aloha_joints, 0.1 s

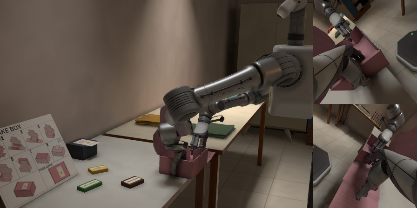R joints 28 53 -56 118 73 -50 -33, 466 -141 821, 0 7 -100, 4 100 7, 104, tips 9 -10 133, 25 111 135, 7 112 135, -11 114 131. L joints 57 53 -92 111 76 -30 -29, 498 119 800, 5 3 -100, 9 100 3, 54, tips 13 -16 134, 25 -90 136, 6 -83 136, -11 -86 131. Torso joints 800. Base. Camera -41 1653 1429, 38 -90 -19, -92 -40 2
[0.998, 0.919, -1.611, 1.943, 1.319, -0.521, -0.503, 0.52, 0.013, -0.016, 0.134, 0.025, -0.090, 0.136, 0.006, -0.083, 0.136, -0.011, -0.086, 0.131, 0.493, 0.922, -0.974, 2.060, 1.276, -0.871, -0.584, 1.00, 0.009, -0.010, 0.133, 0.025, 0.111, 0.135, 0.007, 0.112, 0.135, -0.011, 0.114, 0.131, 0.800, 0.000, 0.000, 0.000]

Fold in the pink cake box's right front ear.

[0.987, 0.901, -1.626, 1.927, 1.256, -0.546, -0.461, 0.54, 0.013, -0.015, 0.134, 0.026, -0.091, 0.137, 0.006, -0.085, 0.135, -0.011, -0.087, 0.131, 0.474, 0.888, -0.993, 2.106, 1.178, -0.880, -0.500, 1.00, 0.009, -0.010, 0.133, 0.025, 0.113, 0.135, 0.007, 0.113, 0.135, -0.012, 0.113, 0.131, 0.799, 0.000, 0.000, 0.000]
